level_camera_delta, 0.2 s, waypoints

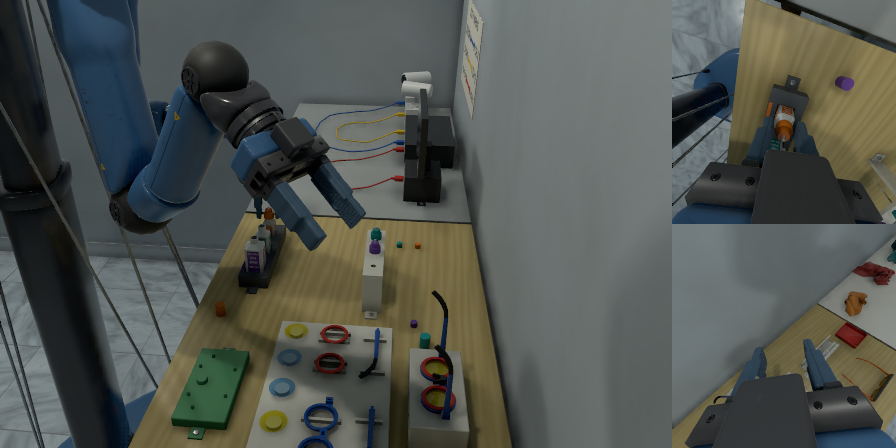R -4 322 568, 61 58 -55, -67 0 -74, 54. L -161 680 1260, 0 100 0, 100 0 0, 33. Base. Camera 766, 0 49 87, 100 0 0

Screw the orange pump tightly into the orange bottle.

R500501500500499500500 L500500500500501500487 B500500500
